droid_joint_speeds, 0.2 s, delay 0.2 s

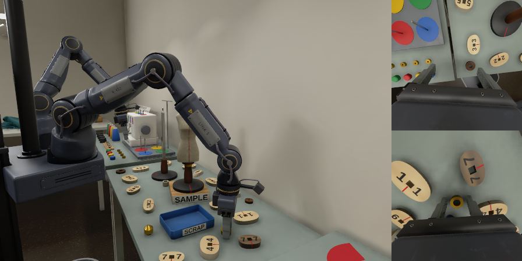R joints 61 50 -3 74 -11 38 7, 296 -647 14, 0 0 -100, -88 -47 0, 48. L joints -11 34 1 113 -32 34 4, 440 122 184, 11 -7 -99, -54 -84 0, 103. Torso joints 528. Base. Camera -250 -1009 429, 73 66 -17, 67 -75 0

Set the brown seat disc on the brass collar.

[0.00, 0.00, 0.00, 0.00, 0.00, 0.00, 0.00, 0.74, 0.30, 0.46, 0.11, 0.27, -0.58, -0.76, -0.82, 0.40, 0.000, 0.000, 0.000, 0.00]
